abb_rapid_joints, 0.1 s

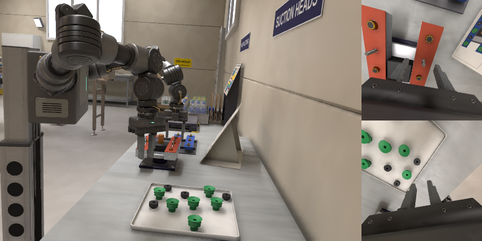R joints 137 66 -137 125 -78 13 20, 389 -451 166, 0 0 -100, -84 -55 0, 27. L joints 107 -4 -116 79 -67 22 69, 548 4 124, 0 0 -100, 97 -25 0, 61. Torso joints 700. Base. Camera 328 -1397 450, 17 97 -18, 98 -16 7
T_ROB_R: MoveAbsJ [137.0,65.7,-136.8,125.1,-77.8,12.7,20.0], vmax, fine, tool0;
T_ROB_R: g_MoveTo 27.1;
T_ROB_L: MoveAbsJ [107.3,-4.0,-115.8,79.1,-66.6,21.8,69.4], vmax, fine, tool0;
T_ROB_L: g_MoveTo 61.3;
Set_torso [700.1];
Set_base [0.0,0.0,0.0];

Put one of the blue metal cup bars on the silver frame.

T_ROB_R: MoveAbsJ [137.0,65.8,-136.8,125.1,-77.8,12.7,19.9], vmax, fine, tool0;
T_ROB_L: MoveAbsJ [108.0,3.6,-118.3,83.9,-64.9,20.6,66.0], vmax, fine, tool0;
